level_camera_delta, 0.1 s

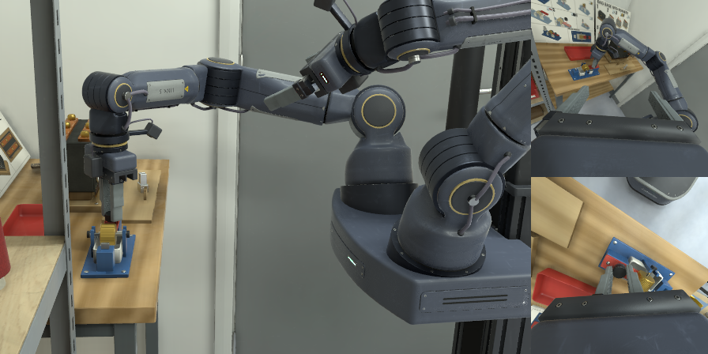R -266 483 1271, 0 100 0, 65 0 -76, 24. L 51 197 1097, -60 45 66, 53 -40 75, 110. Base. Camera 551, 1 30 95, 100 -3 0

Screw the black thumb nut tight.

R500501501500527500490 L500500500500500500500 B500500500
